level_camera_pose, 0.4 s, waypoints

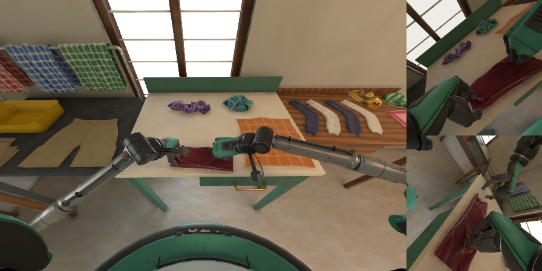R 71 499 299, 1 94 35, -100 0 4, 0, tips 14 39 126, 16 52 126, 6 45 63, -10 43 56, -22 42 51. L -106 474 272, 9 99 -8, -14 -7 -99, 12, tips 15 -27 124, 15 -66 125, 7 -43 75, -10 -40 66, -22 -39 60. Base. Head 0 48. Camera 1392, 0 77 64, 100 0 0
R518625325501594535400500504000t500500500i500500500m500500500r500500500l500500500 L474618318509599492486493401012t500500500i500500500m500500500r500500500l500500500 B500500500 E500500

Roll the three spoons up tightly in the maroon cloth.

R518623330501594533400500504001t502519494i504482493m500500501r499500500l501499501 L474619318509599492486493401013t500499500i501500500m499500500r500500499
